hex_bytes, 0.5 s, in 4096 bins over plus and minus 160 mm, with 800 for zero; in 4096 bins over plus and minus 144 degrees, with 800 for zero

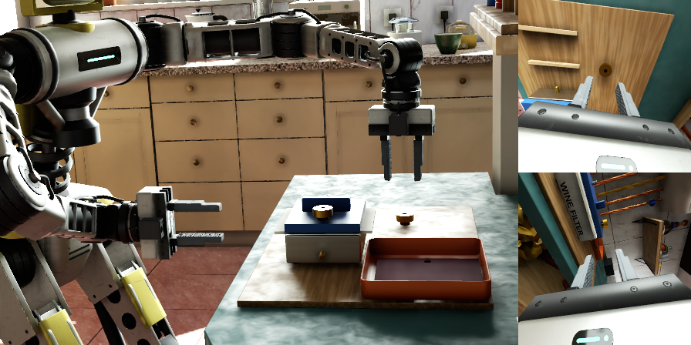R -95 385 1333, 98 0 -18, 1 -100 1, 40. L 236 364 1506, 0 100 0, 95 0 -31, 42. Base. Camera 469, -1 22 97, 100 6 0

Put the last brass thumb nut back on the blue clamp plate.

800800800800800800A3581180F92C8018037AF9DF800800800
